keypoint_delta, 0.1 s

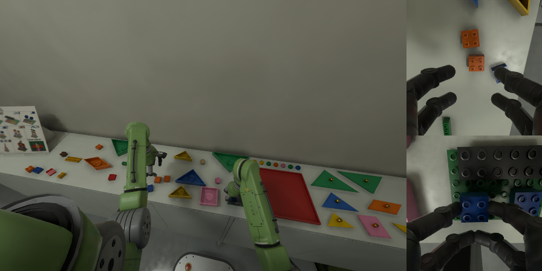R 152 680 261, 0 100 -1, 99 0 -15, 25, tips 18 -20 146, 18 21 146, -18 5 141, -18 -5 141. L -248 604 382, 0 100 0, -15 0 -99, 44, tips 18 30 146, 18 -30 146, -18 -30 146, -18 30 146. Base. Camera 719, 0 70 72, 100 0 0

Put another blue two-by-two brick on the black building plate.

R500508500514499498485499502t500528487i500461479m500478487r500521487 L500500500501500504499500495t500500500i500500500m500500500
